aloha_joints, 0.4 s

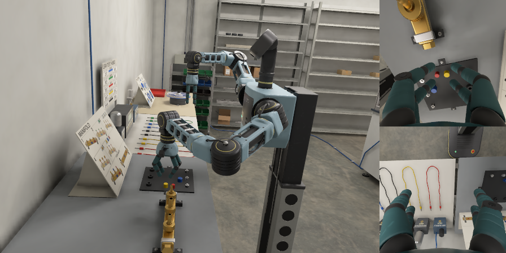R joints -3 119 23 120 -56 90 127, 363 -306 300, 0 0 -100, 0 100 0, 112, tips 19 -66 131, 19 66 131, -19 66 131, -19 -66 131. L joints 63 48 -65 109 -106 99 43, 451 192 101, -1 0 -100, 98 -21 -1, 28, tips 19 22 131, 19 -22 131, -19 -22 131, -19 22 131. Torso joints 755. Base. Camera 396 1271 639, -2 -95 -30, -100 0 7
[1.093, 0.843, -1.135, 1.894, -1.844, 1.732, 0.747, 0.25, 0.019, 0.022, 0.131, 0.019, -0.022, 0.131, -0.019, -0.022, 0.131, -0.019, 0.022, 0.131, -0.056, 2.074, 0.399, 2.102, -0.976, 1.575, 2.223, 1.00, 0.019, -0.066, 0.131, 0.019, 0.066, 0.131, -0.019, 0.066, 0.131, -0.019, -0.066, 0.131, 0.755, 0.000, 0.000, 0.000]

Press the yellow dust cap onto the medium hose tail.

[1.024, 0.633, -1.158, 1.763, -1.988, 1.707, 1.532, 0.25, 0.019, 0.022, 0.131, 0.019, -0.022, 0.131, -0.019, -0.022, 0.131, -0.019, 0.022, 0.131, -0.055, 2.073, 0.399, 2.103, -0.976, 1.575, 2.223, 1.00, 0.019, -0.066, 0.131, 0.019, 0.066, 0.131, -0.019, 0.066, 0.131, -0.019, -0.066, 0.131, 0.755, 0.000, 0.000, 0.000]
